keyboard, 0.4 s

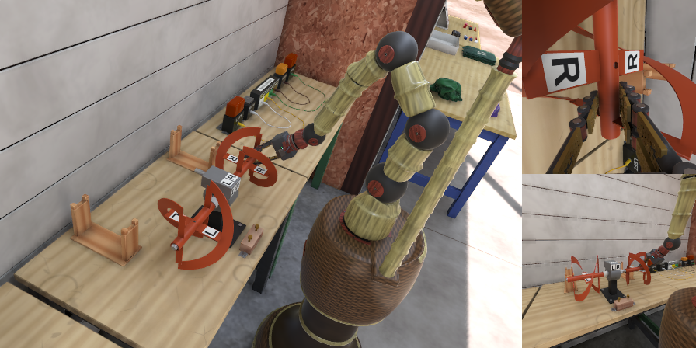R 138 897 1268, -68 69 24, -63 -72 28, 29. Base. Camera 1059, 11 60 79, 98 -19 0

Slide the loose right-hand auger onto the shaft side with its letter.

> a10 f2 s23 x29
